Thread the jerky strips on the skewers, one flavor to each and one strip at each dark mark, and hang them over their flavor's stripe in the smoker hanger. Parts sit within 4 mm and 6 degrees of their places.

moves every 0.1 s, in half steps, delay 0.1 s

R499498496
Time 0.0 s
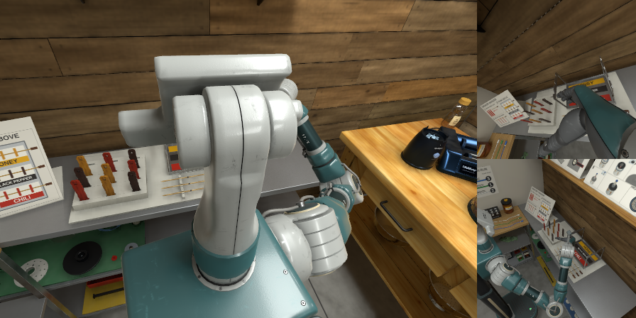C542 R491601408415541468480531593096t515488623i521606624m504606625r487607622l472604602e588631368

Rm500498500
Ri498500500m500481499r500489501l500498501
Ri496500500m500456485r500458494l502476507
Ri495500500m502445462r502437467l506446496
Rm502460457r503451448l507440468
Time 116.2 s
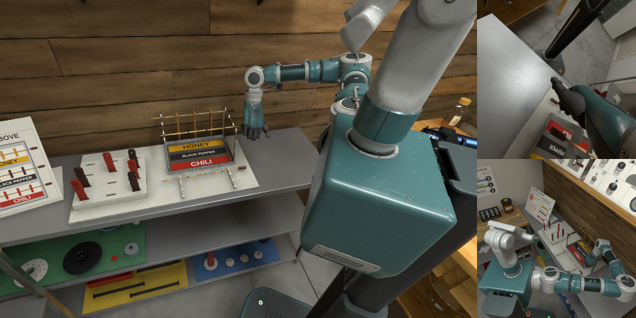C542 R528650457481592534527538412000t564596580i522556585m505557589r488554584l471550573e603575446

R496522509
hold
hold
hold
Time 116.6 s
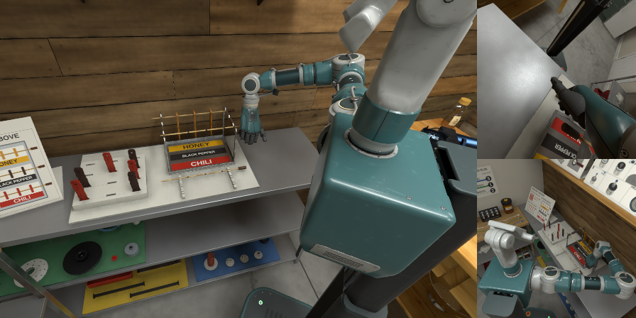C542 R527656460481592535526539412000t564596580i522556585m505557589r488554584l471550573e600576447

R500502500
R497508505
R497516513
R495522520
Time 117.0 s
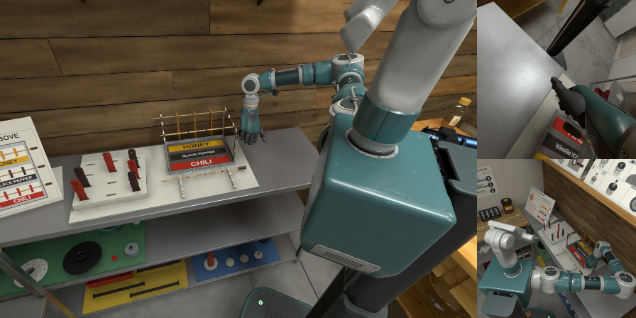C542 R527657461481592535526539412000t564596580i522556585m505557589r488554584l471550573e600576447

R493518522
R494510524
R494500524
R495492522
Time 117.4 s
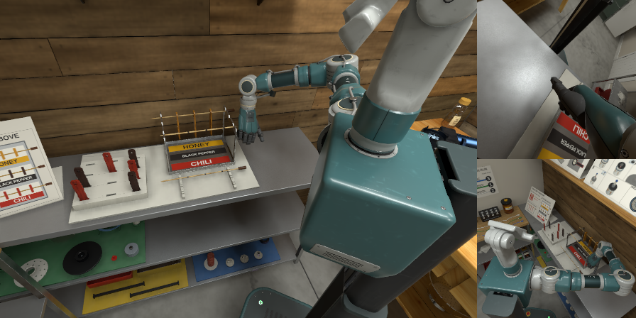C542 R525660467481592534526539412000t564596580i522556585m505557589r488554584l471550573e596578448

R496486517
R497486511
R498490507
R499494502
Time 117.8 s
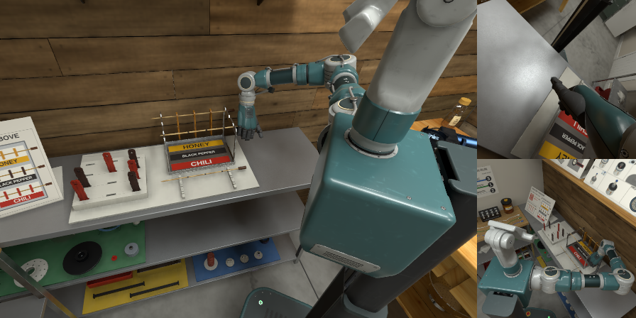C542 R524658470481592535526539412000t564596580i522556585m505557589r488554584l471550573e595578448

hold
hold
Ri500497494m500497494r500497494l500498495
Ri500494489m500494488r500494489l500496491
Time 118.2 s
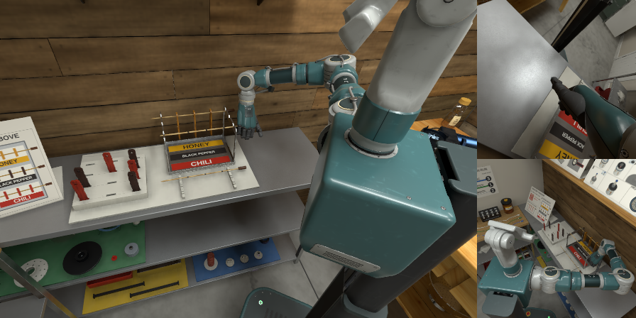C542 R524658471481592535526539412000t564596580i522556585m505557589r488554584l471549572e595578449

Ri500494489m500494488r500494488l500496491
Ri500495489m500494488r500495488l500497491
Ri500500501m500500501r500500501l500500501
Rt499500500i501500500m500501500r500501500l501500500
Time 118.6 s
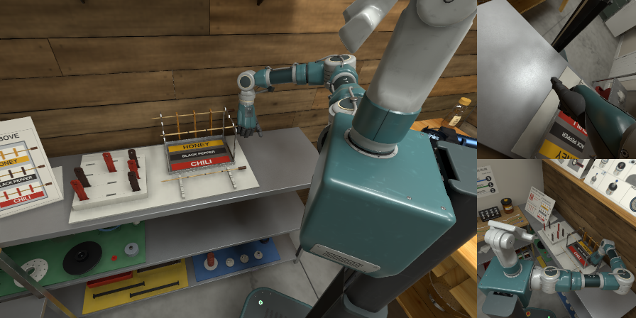C542 R524658471481592535526539412000t564596580i522549570m505549573r488546569l471545561e595578449

Rt497501500i500500499m500500499r500500499
Rt496502499i500500499m500500498r500500499l500500499
Rt496502499i500500498m500500498r500500498
Rt496502499i500500498m500500498r500500498l500500499
Rt496502499r500500498l500500499
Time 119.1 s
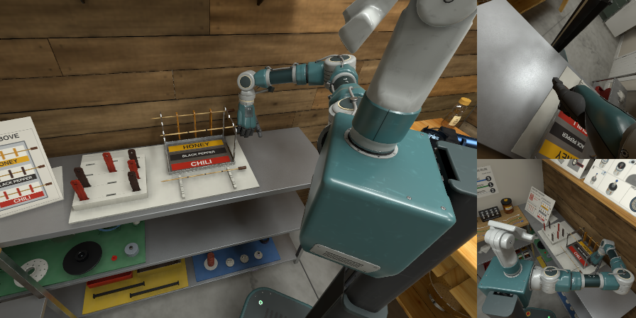C542 R524658471481592535526539412000t560598579i522550571m505550574r488547570l471545562e595578449

Rt496501499i500500497m500500497r500500497l500500499
Ri500500497m500500497l500500499
Rt498501500i500500497m500500497r500500497l500500499
Ri500500497m500500497r500500497l500500499
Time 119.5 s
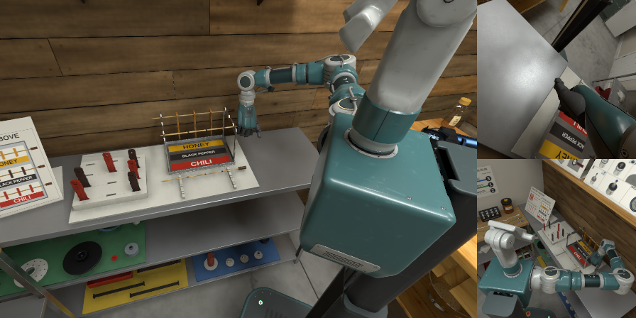C542 R524658471481592535526539412000t555599578i523550567m505550570r488547566l471545561e595578449

Ri500500497m500500497l500500499
Ri500500497m500500497r500500498
Ri500500497m500500497r500500498l500500499
Rm500500497r500500498
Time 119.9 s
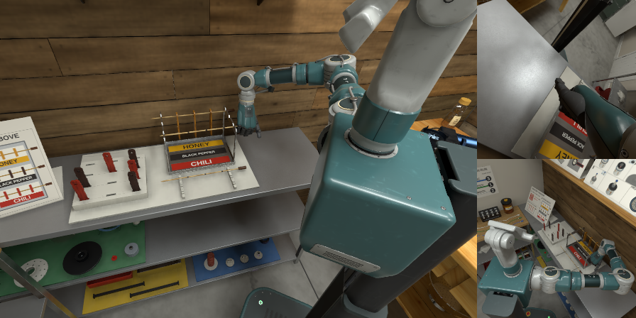C542 R524658471481592535526539412000t554600578i523550563m505550566r488547563l471545560e595578449

Ri500501497m500500497r500500498l500500499
Ri501501497r500500498
Rm500501497r500500498l500500499
Ri500501497m500501497r500501498
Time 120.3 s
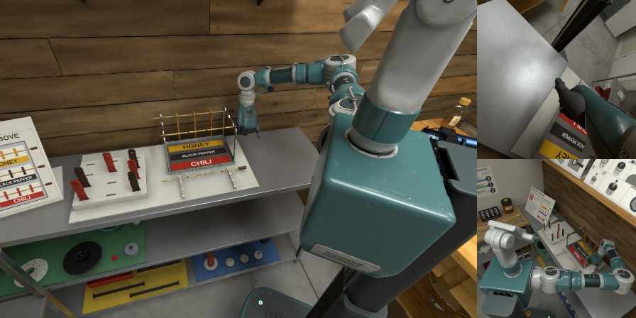C542 R524658471481592535526539412000t554600578i523549561m505549564r488547561l471545559e595578449

Ri500501497r500501498l499500499
Rm500501497r500501498
Ri500501497m500501497r500501498l500500499
Ri500501497m500501497r500501498l500500499
